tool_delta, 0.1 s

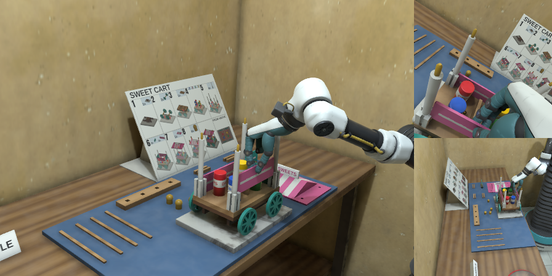R 135 438 1003, -11 99 -9, -74 -1 68, 0, tips 15 40 124, 23 53 126, 6 54 125, -10 44 56, -22 42 51. Base. Camera 617, 1 34 94, 100 -3 0

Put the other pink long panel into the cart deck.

R500500504t503516494i498490496m499493496r500500500l501500500
